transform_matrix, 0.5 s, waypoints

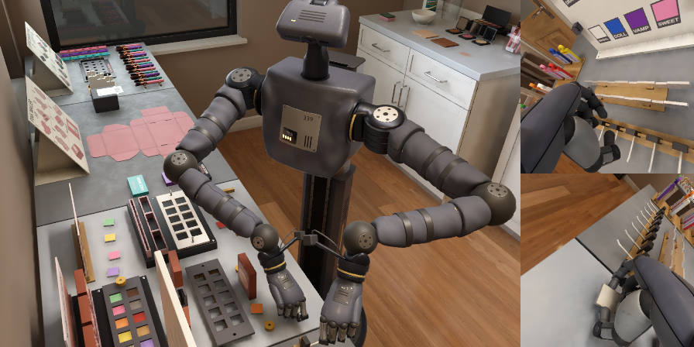R 427 175 12, -1 0 -100, 37 93 0, 16, tips 17 25 106, 17 68 107, 6 44 65, -10 41 59, -21 40 53. L 539 330 163, 0 0 -100, -99 -17 0, 10, tips 17 -29 106, 17 -65 108, 6 -44 74, -10 -40 66, -22 -39 59. Base. Camera 1162 559 1019, -69 -46 -56, -56 83 1
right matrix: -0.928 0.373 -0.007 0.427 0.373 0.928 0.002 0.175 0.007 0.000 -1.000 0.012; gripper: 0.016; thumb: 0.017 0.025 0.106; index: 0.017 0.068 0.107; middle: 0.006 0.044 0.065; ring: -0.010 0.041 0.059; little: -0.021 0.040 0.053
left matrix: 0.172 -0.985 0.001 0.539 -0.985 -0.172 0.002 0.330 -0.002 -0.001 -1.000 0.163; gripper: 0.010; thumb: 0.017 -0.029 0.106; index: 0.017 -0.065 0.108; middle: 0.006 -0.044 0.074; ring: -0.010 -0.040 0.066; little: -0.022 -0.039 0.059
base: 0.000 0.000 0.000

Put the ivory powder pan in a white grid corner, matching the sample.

right matrix: -0.925 0.380 0.005 0.375 0.380 0.925 0.000 0.113 -0.005 0.002 -1.000 0.093; gripper: 0.001; thumb: 0.017 0.028 0.105; index: 0.017 0.064 0.106; middle: 0.006 0.045 0.064; ring: -0.011 0.041 0.058; little: -0.021 0.041 0.052
left matrix: 0.172 -0.985 0.001 0.538 -0.985 -0.172 0.003 0.329 -0.003 -0.002 -1.000 0.164; index: 0.017 -0.064 0.108; little: -0.021 -0.039 0.059
base: 0.001 0.000 0.001
